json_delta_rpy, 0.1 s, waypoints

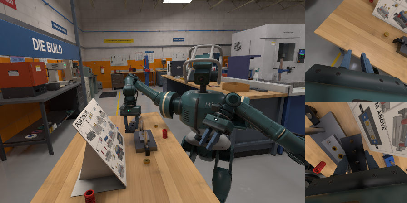R 338 -313 91, -1 -2 -100, 44 -90 1, 50. L 408 121 117, 56 -32 -76, -51 -86 -1, 29. Base. Camera 1029 275 445, -82 -52 -23, -53 85 -4

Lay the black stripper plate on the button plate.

{"right": {"position": {"x": -5.2, "y": 34.2, "z": -4.7}, "rotation": {"roll": 0.4, "pitch": -0.5, "yaw": 8.5}, "grip": 0.36}, "left": {"position": {"x": -0.1, "y": -0.3, "z": 0.4}, "rotation": {"roll": -0.1, "pitch": 0.0, "yaw": 0.0}}, "base": {"forward": 0.0, "left": 0.1, "turn_left": 0.0}}
